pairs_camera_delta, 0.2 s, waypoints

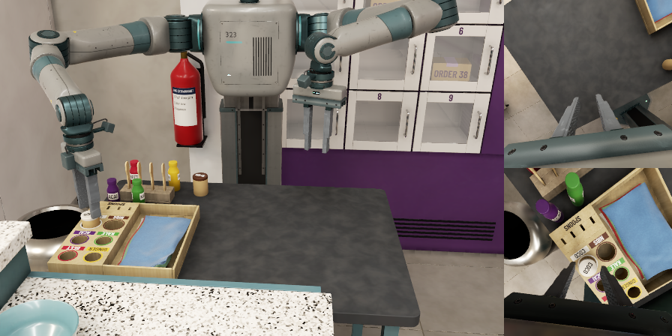R -411 101 1348, 1 91 41, 65 31 -69, 58. L 171 -58 1413, 0 91 41, -90 -18 40, 38. Base. Camera 731, -1 -91 -41

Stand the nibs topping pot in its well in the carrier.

R: position x=+7 y=-47 z=-13 rotation rx=+0.1 ry=+1.8 rz=+0.8 | L: position x=+0 y=+0 z=+0 rotation rx=-0.1 ry=+0.0 rz=+0.0 | base forward=+0 left=+0 turn_left=+0.0
